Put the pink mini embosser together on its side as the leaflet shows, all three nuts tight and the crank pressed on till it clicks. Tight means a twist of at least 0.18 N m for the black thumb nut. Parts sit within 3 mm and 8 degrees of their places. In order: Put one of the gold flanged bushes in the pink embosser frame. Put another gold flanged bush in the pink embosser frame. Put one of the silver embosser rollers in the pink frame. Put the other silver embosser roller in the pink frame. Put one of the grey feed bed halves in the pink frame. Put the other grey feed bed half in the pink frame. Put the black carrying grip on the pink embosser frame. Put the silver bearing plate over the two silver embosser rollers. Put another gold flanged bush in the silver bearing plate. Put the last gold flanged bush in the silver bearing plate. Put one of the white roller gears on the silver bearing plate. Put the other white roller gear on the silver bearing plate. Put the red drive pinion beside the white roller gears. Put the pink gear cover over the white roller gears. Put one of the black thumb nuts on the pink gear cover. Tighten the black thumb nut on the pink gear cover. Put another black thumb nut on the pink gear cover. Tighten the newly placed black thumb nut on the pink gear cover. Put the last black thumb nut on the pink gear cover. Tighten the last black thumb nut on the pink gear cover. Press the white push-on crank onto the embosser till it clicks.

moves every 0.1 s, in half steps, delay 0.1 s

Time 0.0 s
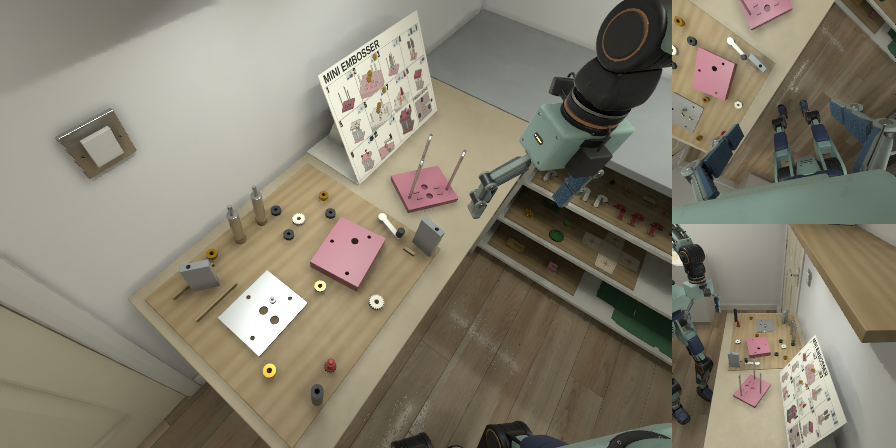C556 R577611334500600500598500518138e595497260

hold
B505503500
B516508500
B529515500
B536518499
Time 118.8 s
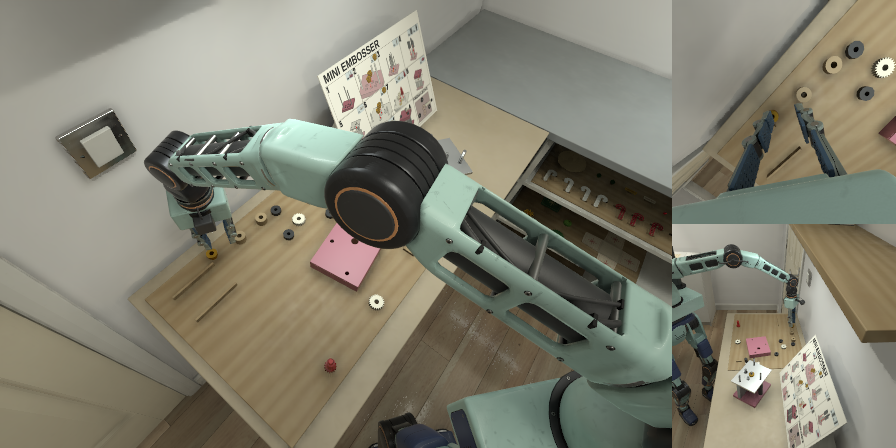C556 R440668349496599513595500533040e514565301

R484506494
hold
hold
hold
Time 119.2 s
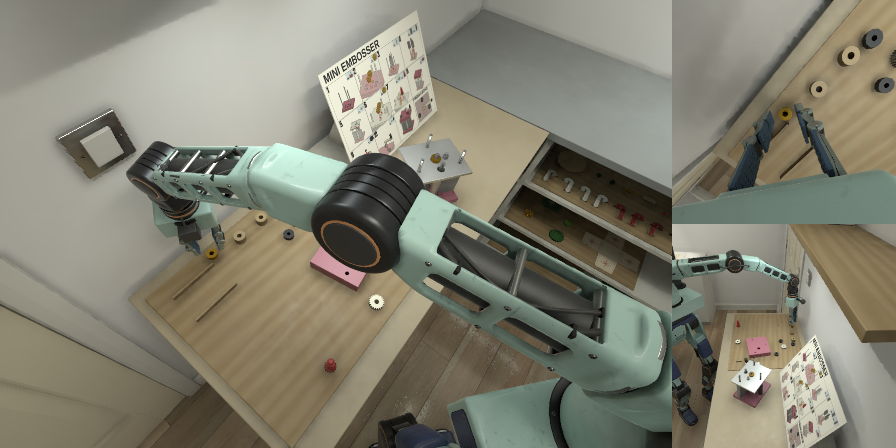C556 R436670347496599514595500530040e511571299

hold
R499514502
R500528500
R503530499
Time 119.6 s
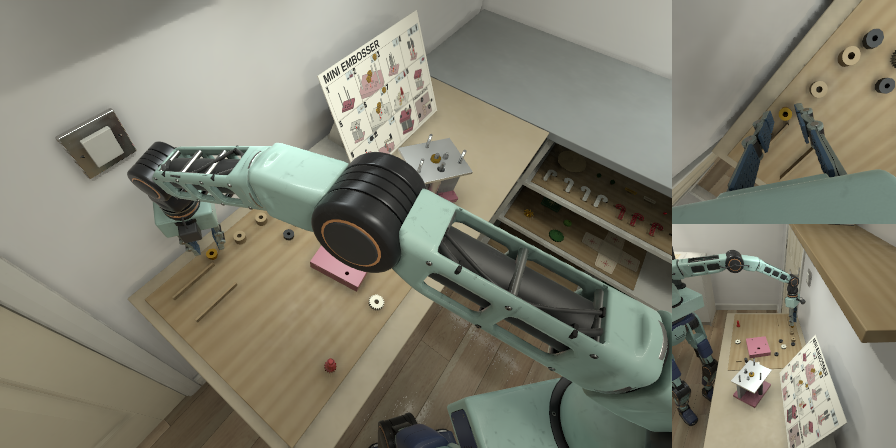C556 R436671348496599514595500530040e511572299

R500520500
R500510500
hold
hold
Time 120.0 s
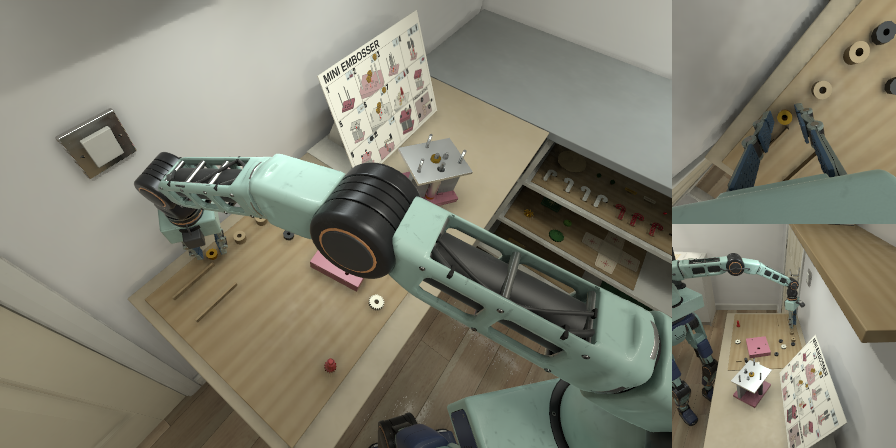C556 R436676347496599514595500530040e511575300

R500500500499502502460
hold
R500500500500500500500
hold
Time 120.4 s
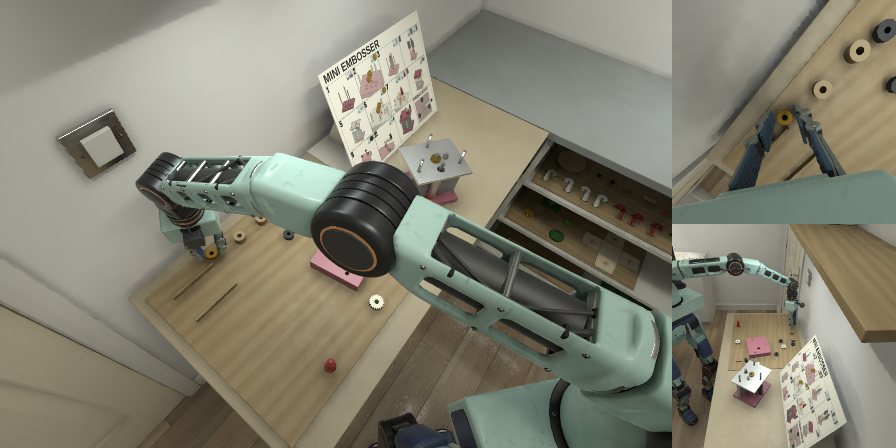C556 R436676347495599513596501529031e511575300

hold
hold
hold
hold
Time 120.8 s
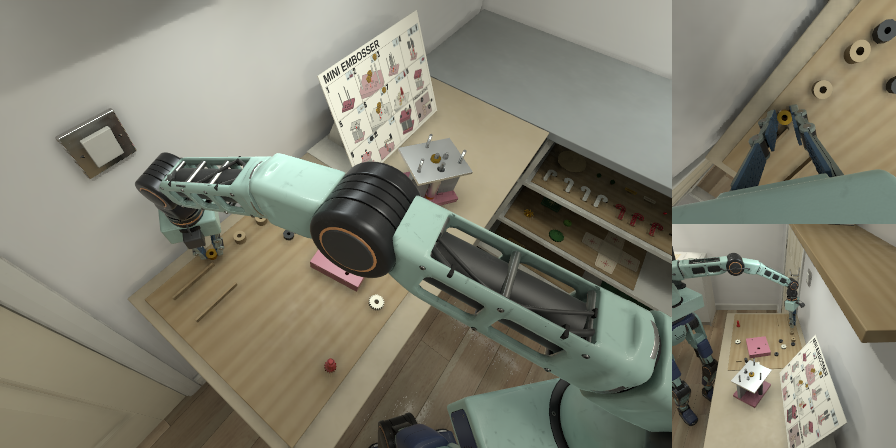C556 R436676347495599513596500530024e511575300

R504472501
R514446504
R536436514
R563448521
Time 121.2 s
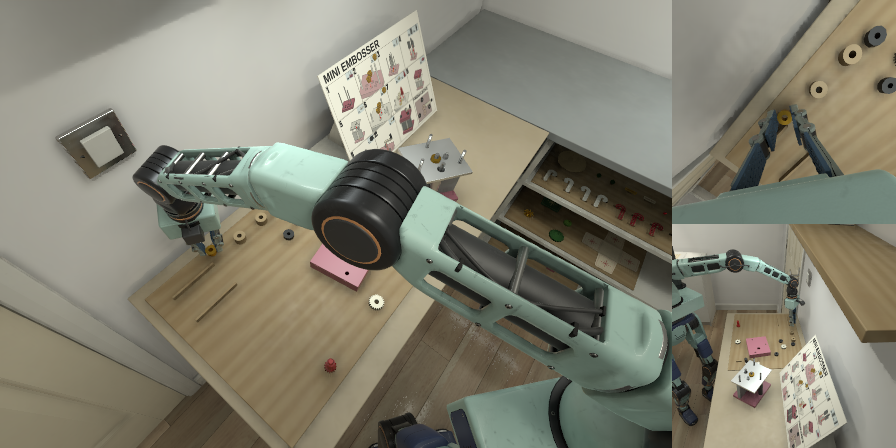C556 R437670348495599514595501530024e512568300

R585458528
R595464530
R599468532
R599470532
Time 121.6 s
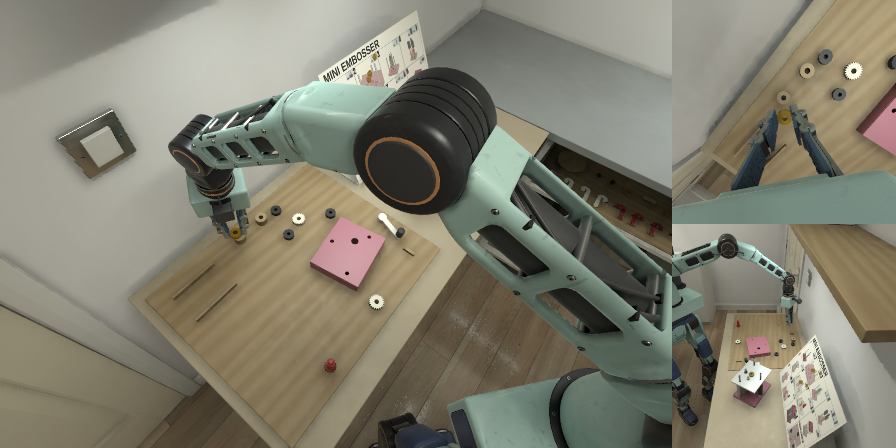C556 R454661354495599514595501530024e522548303

R600470533
R599470532
R600470533
R600470533
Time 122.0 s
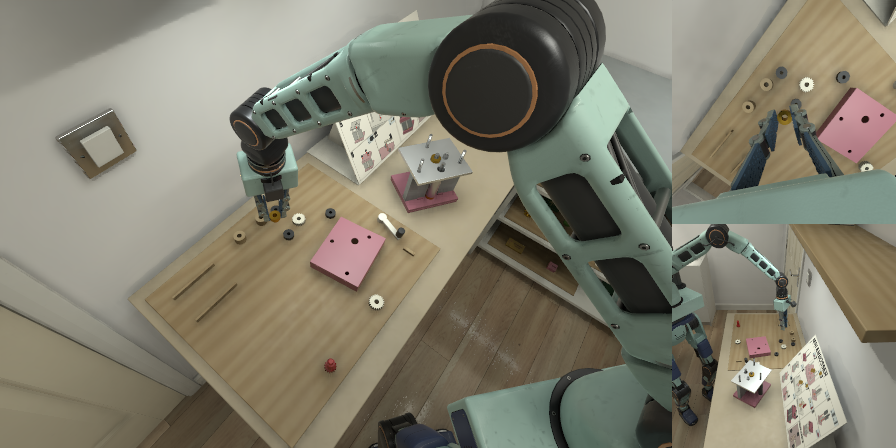C556 R476654361495599514596501530024e534534306

R600470533498498499500
R599470535
R599470532
R597470531
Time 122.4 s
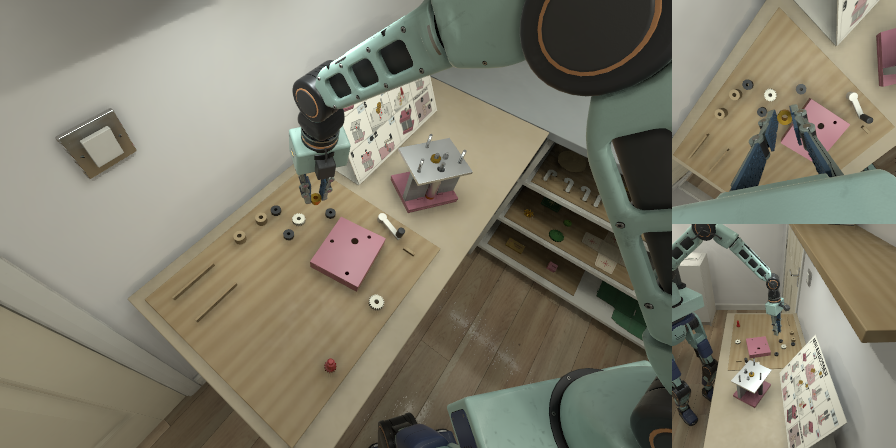C556 R498648369495599513595501531024e548525309

R599470532
R600470533
R600470533
R598470534
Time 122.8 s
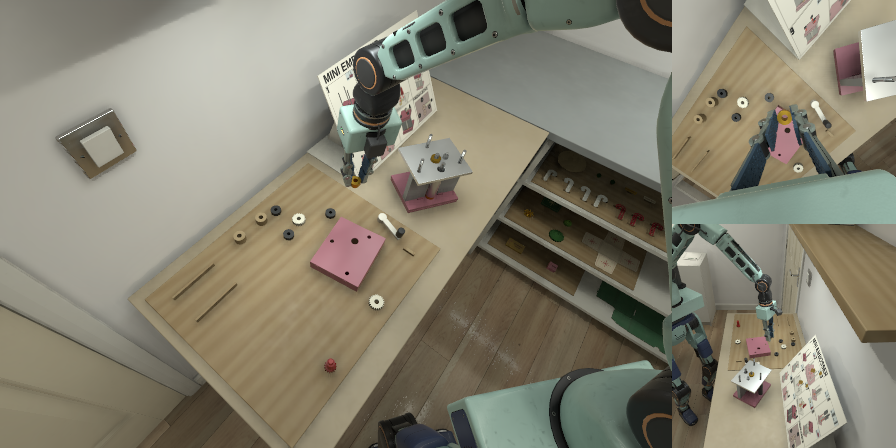C556 R519641377495599513595501531024e561518310

R599472532
R599472532
R599474535
R601476536
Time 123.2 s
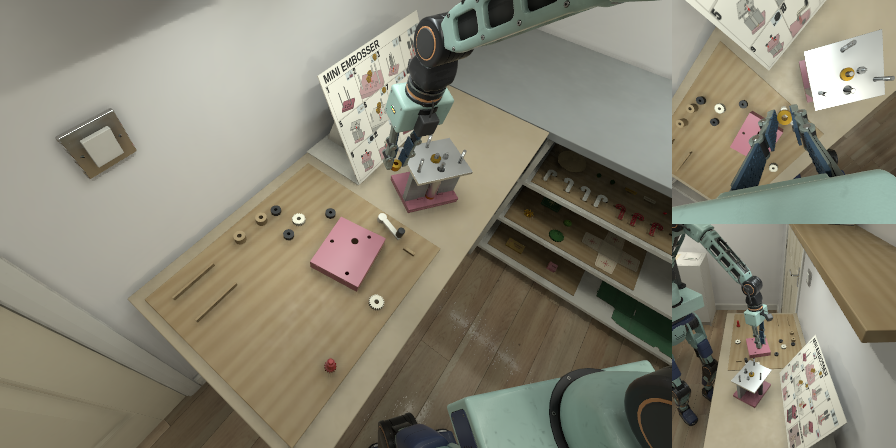C556 R541635384495599513595501531024e573515310

R599486532
R594498532
R574522526
R551540517
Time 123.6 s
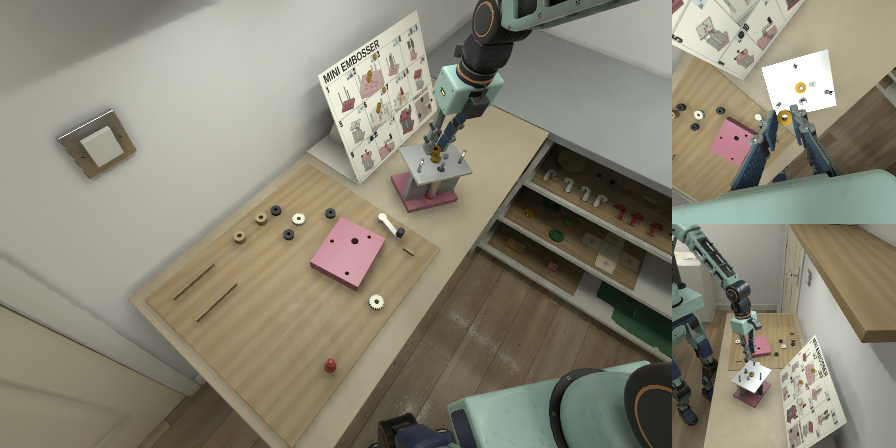C556 R562631392495599513595501531024e583514312

R526538508
R511528502
R503514499501500498500
R500506500
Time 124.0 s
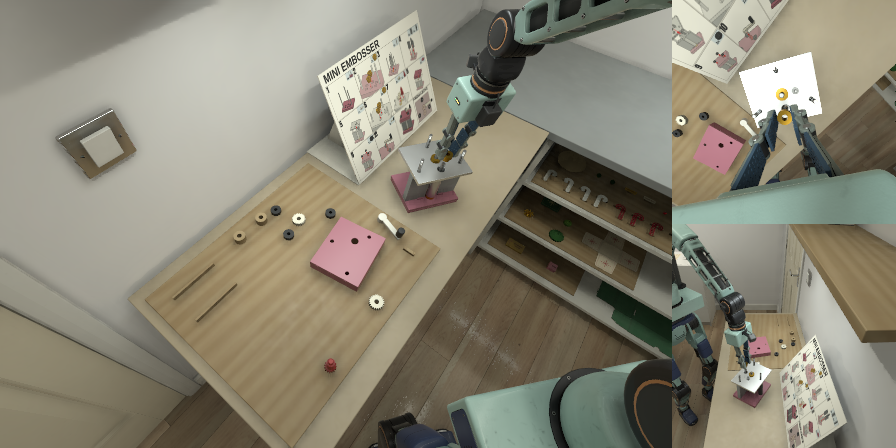C556 R570639394495599513595500531024e586518316

R500502500
hold
hold
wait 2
R499506502
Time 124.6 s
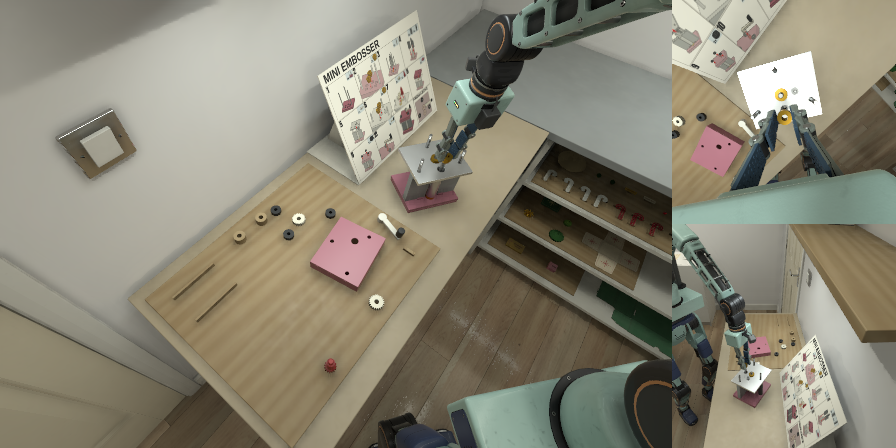C556 R570640394496599513595500531024e586518316

R497512501
R498514503
R499510504
R501508503
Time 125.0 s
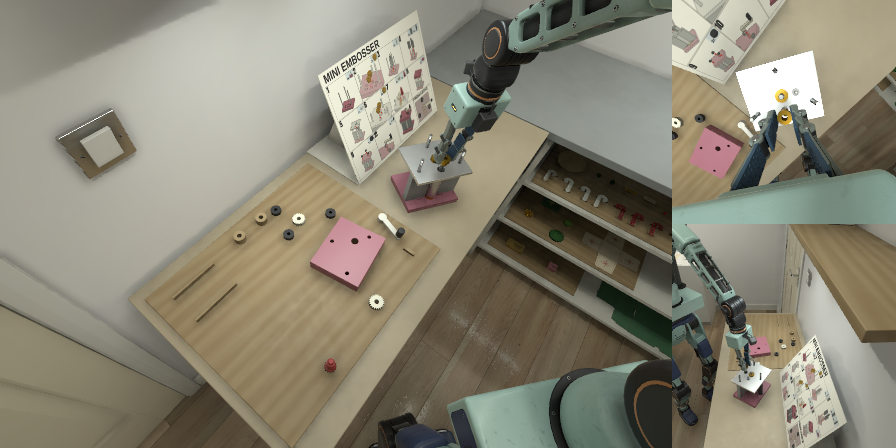C556 R569642395496599513595500531024e585519317

R500506500
hold
hold
R500514500
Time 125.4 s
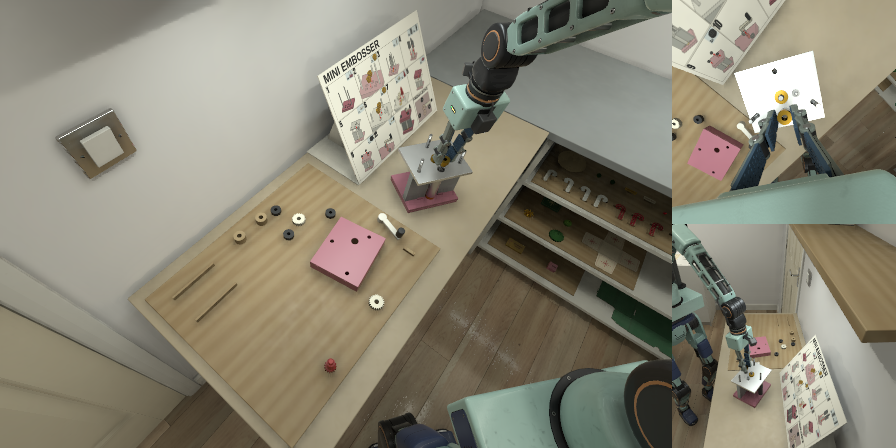C556 R569643395496599513595500531024e585520318

R500526500
R500522500
R500510500
R503504499
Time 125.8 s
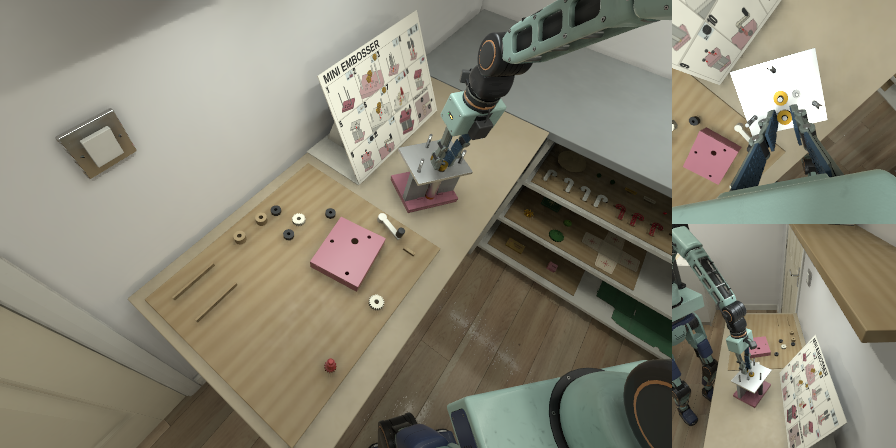C556 R570647395496599513595500531024e585522320

R504504501
R501504503
R496502502
R493502500
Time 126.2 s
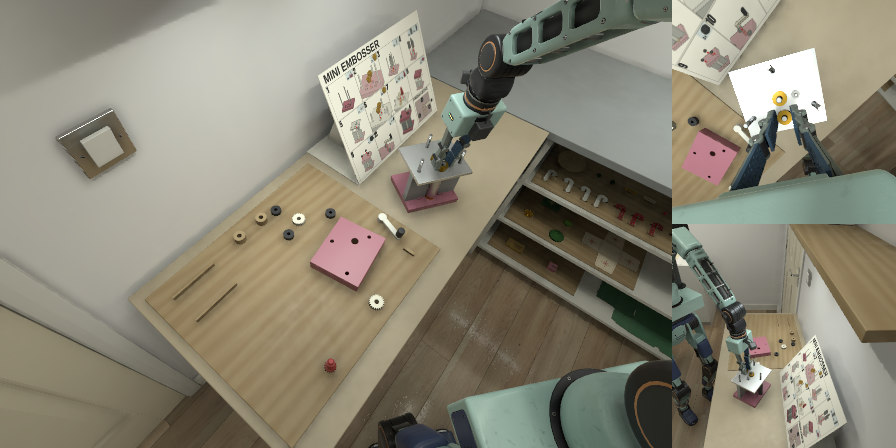C556 R570648395496599513595500531024e585522320

R493502496
R499502494
R503500495
R506500499
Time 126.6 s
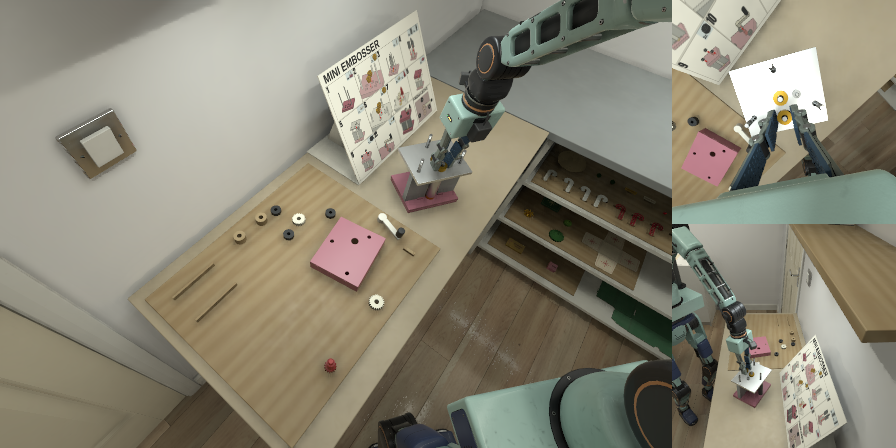C556 R569648395496599514595500531024e585522320

R506502502
R502502501
R498502499
hold
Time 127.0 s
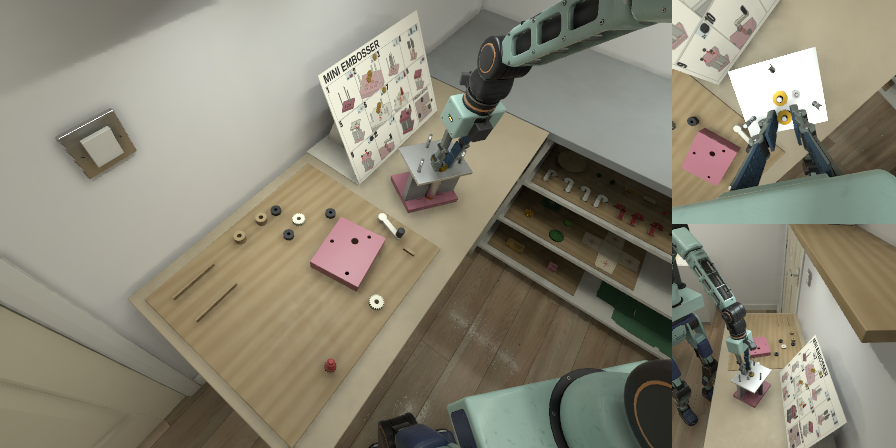C556 R570648395496599513595500531024e585522320

hold
hold
R500504500
R499510497
hold
